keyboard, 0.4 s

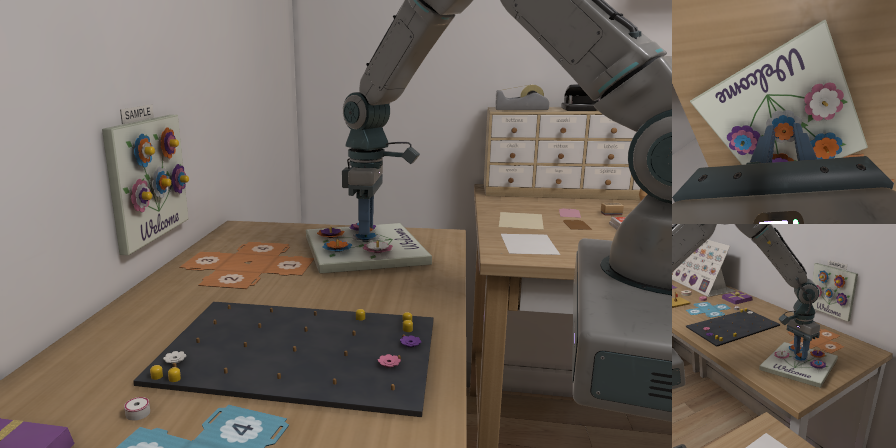R 52 322 1074, -1 100 1, -24 1 -97, 26. Base. Camera 1175, -1 28 96, 100 2 0

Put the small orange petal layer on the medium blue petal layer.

> f5 x1
